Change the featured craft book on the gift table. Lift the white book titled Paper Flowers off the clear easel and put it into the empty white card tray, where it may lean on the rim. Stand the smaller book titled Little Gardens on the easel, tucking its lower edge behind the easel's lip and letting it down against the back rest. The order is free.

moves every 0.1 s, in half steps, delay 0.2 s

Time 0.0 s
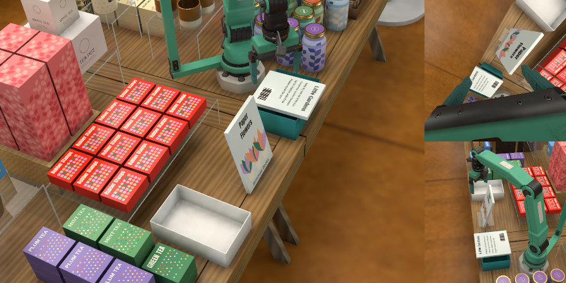C546 R524751548500600500405500469110

hold
R491510499498512499500
R479526495494528498500
R467538492490544498500
R462542491488550496500
R461544490488552496500
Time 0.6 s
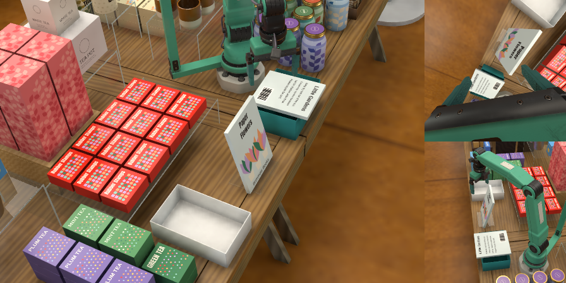C546 R521753548500600498402500480110

R460544491489550495500
R460544491487550494500
R460544491487550494500
R461544490487552494500
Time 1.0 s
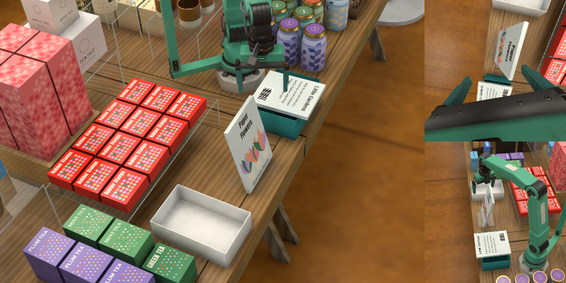C546 R514761546501599490401502512110

R460544491489552492500
R469534493490540493500
R481520496
hold
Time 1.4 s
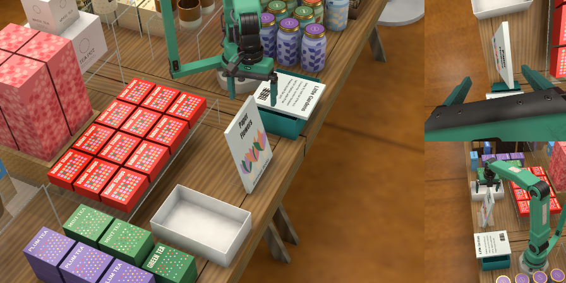C546 R507770544501598482410509543110

hold
R500498500500500500500
hold
R501512498
R503532495
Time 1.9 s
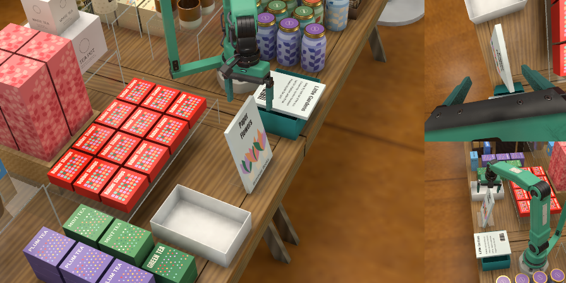C546 R506771544501598480413510548110

R507548493500498500500
R507554493
R507554493500498500500
R508554491500498500500
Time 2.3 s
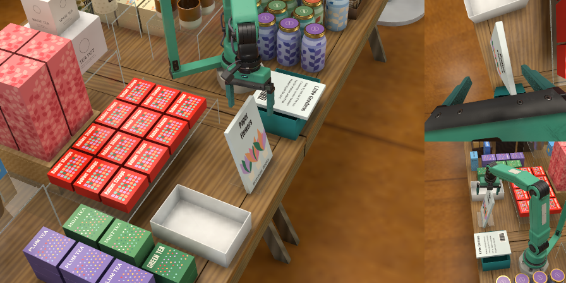C546 R507777543501598480412510547110

R508554491
R508556491500498500500
R506542495500498500500
R504524498
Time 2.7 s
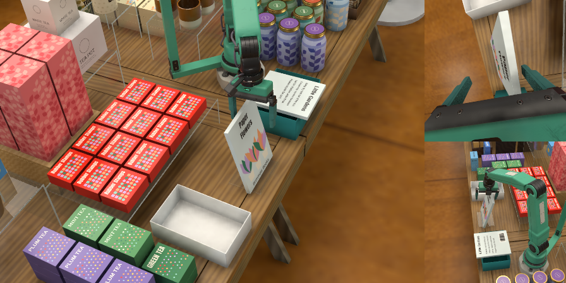C546 R508787541501598480412510546110

hold
R500502500500500500460
R500500500500500500460
R500500500500500500460
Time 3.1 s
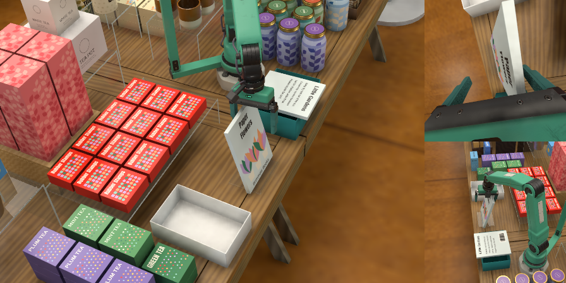C546 R509791541501598480412510545110

R500500500500500500460
R500500500500500500460
R500500500500500500460
R500500500500500500461
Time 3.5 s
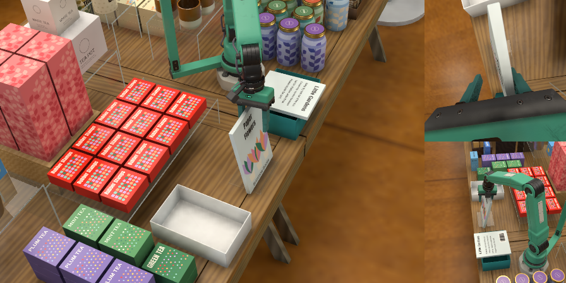C546 R509791541501598480412510545049

hold
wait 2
R500472500
R501446496497496500500
R499428477489486502500
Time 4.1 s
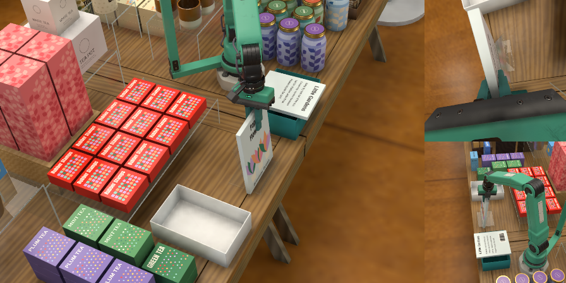C546 R509791541501598480412510546014

R495430458477476506500
R492440441467466509500
R491450433464462514500
R488458433464458516500
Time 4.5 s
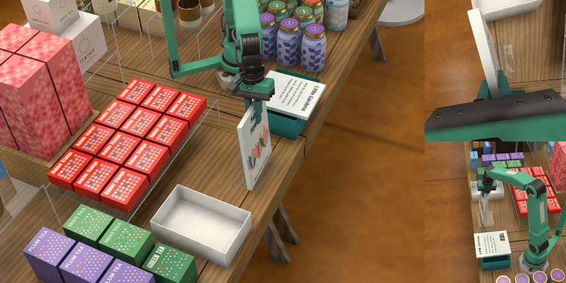C546 R509781537502597475408511538014

R485462434465458519500
R482466439467458523500
R477468442469460527500
R471472451474460531500
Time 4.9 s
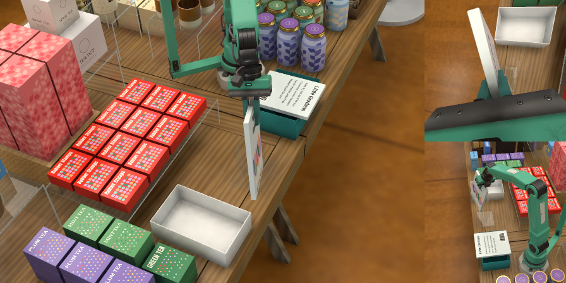C546 R507773525502589454401508511014

R466476457476460534500
R460484467482460536500
R453492472487460540500
R449500479493460541500
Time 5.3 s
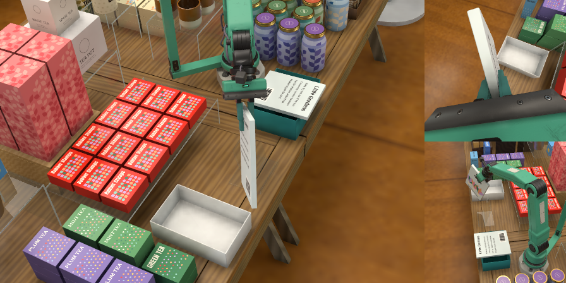C546 R502768515501580440402489485014

R444506483496460544500
R440514488502460543500
R439524489505462542500
R438532491507462542500
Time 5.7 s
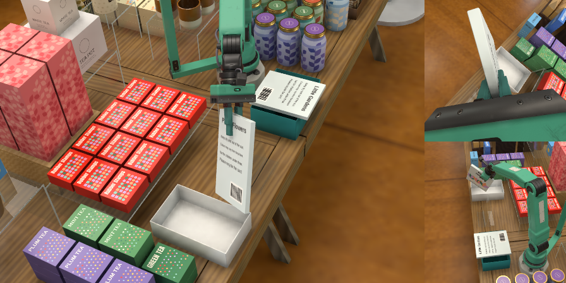C546 R493768511496576435415464462014

R435536492510460541500
R436540494513460541500
R439540497513462538500
R458526498507474525500
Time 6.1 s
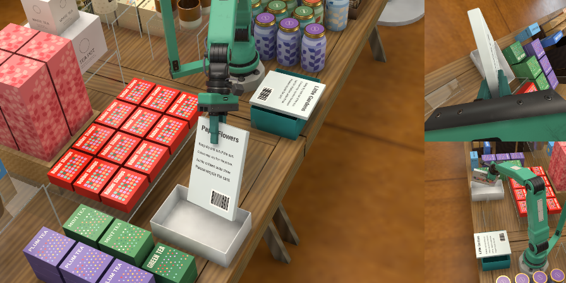C546 R482774509492578438439446441014

R480510498
hold
hold
hold
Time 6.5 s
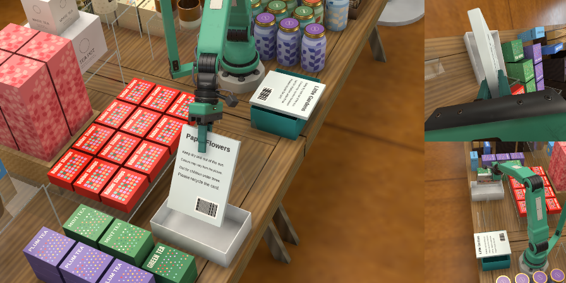C546 R473779508489580441461442429014

R491524489499500502500
R482550477
R476568468
R476568468499500502500
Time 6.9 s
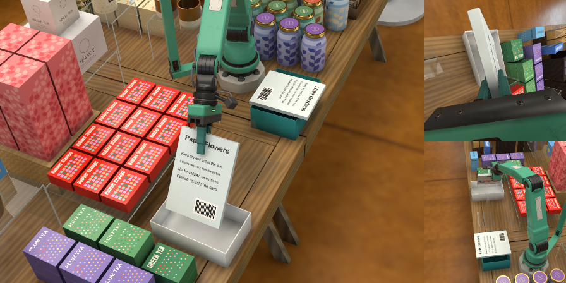C546 R472782507489580441461442429014

R479558474
R485548480
R489538485497502500500
R492534487500502500510
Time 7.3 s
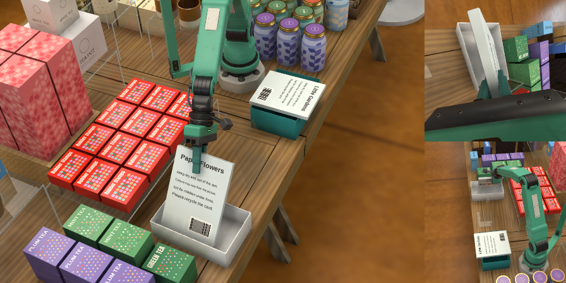C546 R468794502488580441462441429014

R496520492500500500508
hold
R500500500
R502504504500500500510
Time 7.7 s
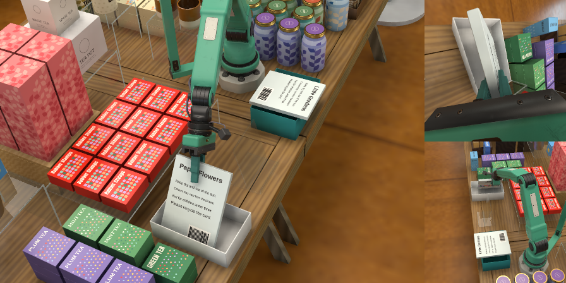C546 R467799500487580441461441429023

R506512512
R514520522500498500519
R518526530
R519526533500498500510
